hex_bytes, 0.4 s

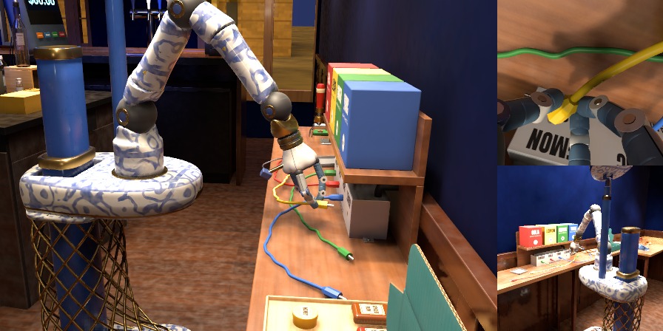R 173 430 1122, 41 91 -9, 28 -3 96, 7, tips 0 -25 145, 5 1 147, -5 2 147. Base. Camera 503, 0 29 96, 100 -1 0

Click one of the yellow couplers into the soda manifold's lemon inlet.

85A83495D74681B573C488007C183983982086C7C7820873800800800
